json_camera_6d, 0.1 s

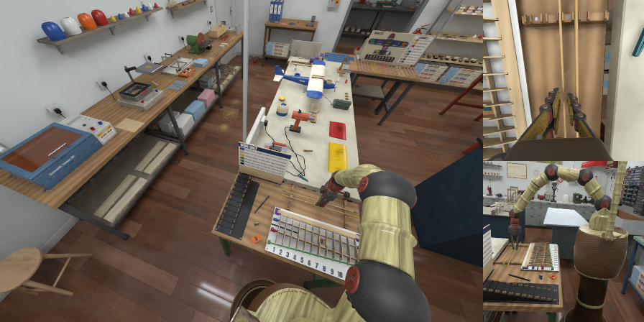R 488 258 1035, 0 62 78, 33 -74 58, 14. Base. Camera 1040, 0 -62 -78
{"arm": {"position": [0.488, 0.258, 1.035], "rotation": [-0.943, -0.257, 0.210, 0.332, -0.740, 0.585], "gripper": 0.014}, "base": [0.000, 0.000, 0.000]}

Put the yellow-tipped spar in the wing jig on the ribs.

{"arm": {"position": [0.489, 0.268, 1.047], "rotation": [-0.943, -0.258, 0.211, 0.333, -0.740, 0.584], "gripper": 0.014}, "base": [0.000, 0.000, 0.000]}
